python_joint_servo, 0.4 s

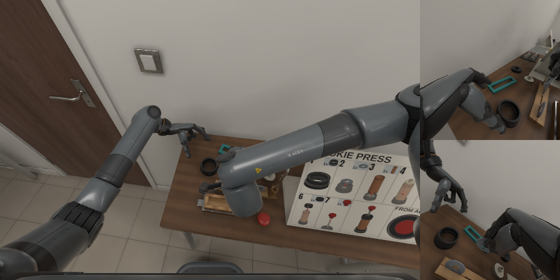R joints 76 49 -98 130 -164 93 -61, 440 -76 154, 32 -4 -95, 93 -15 32, 0, tips 17 39 122, 24 51 125, 6 51 123, -13 41 58. L joints 24 18 -17 80 73 -72 -11, 557 49 92, -43 -51 -74, -76 65 -1, 92, tips 17 7 124, 29 -101 125, 6 -101 125, -13 -40 67. Torso joints 801. Base. Head 0 53. Camera 126 1 698, 61 0 -80, 0 -100 0
right.servo_j([1.325, 0.853, -1.715, 2.272, -2.863, 1.626, -1.065])
right.gripper.move(0.000)
right.move_thumb(0.017, 0.039, 0.122)
right.move_index(0.024, 0.051, 0.125)
right.move_middle(0.006, 0.051, 0.123)
right.move_ring(-0.013, 0.041, 0.058)
left.servo_j([0.423, 0.319, -0.299, 1.398, 1.272, -1.261, -0.185])
left.gripper.move(0.092)
left.move_thumb(0.017, 0.007, 0.124)
left.move_index(0.029, -0.101, 0.125)
left.move_middle(0.006, -0.101, 0.125)
left.move_ring(-0.013, -0.040, 0.067)
torso.move(0.801)
base.move(0.000, 0.000, 0.000)
head.move(0.001, 0.919)

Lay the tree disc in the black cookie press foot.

right.servo_j([1.528, 0.259, -2.046, 1.848, -2.866, 1.841, -0.684])
right.move_thumb(0.022, 0.071, 0.105)
right.move_index(0.022, 0.031, 0.115)
right.move_middle(0.006, 0.036, 0.114)
right.move_ring(-0.013, 0.041, 0.057)
left.servo_j([0.422, 0.318, -0.300, 1.396, 1.272, -1.259, -0.188])
left.move_thumb(0.017, 0.008, 0.124)
left.move_index(0.029, -0.101, 0.124)
left.move_middle(0.006, -0.102, 0.125)
torso.move(0.802)
